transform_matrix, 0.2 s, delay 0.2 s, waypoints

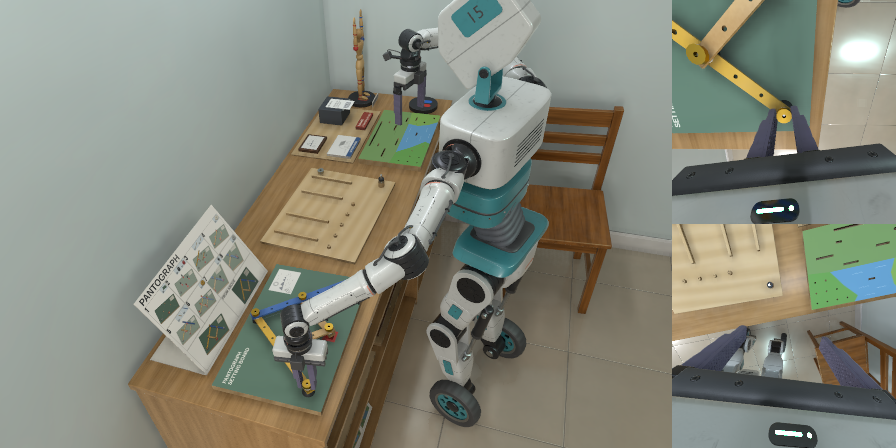R 417 -143 331, 0 0 -100, 0 -100 0, 128. L 136 770 60, 0 0 -100, -88 -48 0, 25. Base. Camera -529 1308 1344, 51 -55 -66, -77 -63 -8
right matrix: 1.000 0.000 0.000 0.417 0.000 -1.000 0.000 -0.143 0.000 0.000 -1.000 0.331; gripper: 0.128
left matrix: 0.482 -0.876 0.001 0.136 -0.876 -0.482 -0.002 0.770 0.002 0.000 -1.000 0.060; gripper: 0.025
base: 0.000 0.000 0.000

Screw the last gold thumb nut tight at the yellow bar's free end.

right matrix: 1.000 0.000 0.000 0.418 0.000 -1.000 0.000 -0.142 0.000 0.000 -1.000 0.331
left matrix: 0.533 -0.846 0.001 0.135 -0.846 -0.533 -0.002 0.771 0.002 0.000 -1.000 0.060; gripper: 0.033
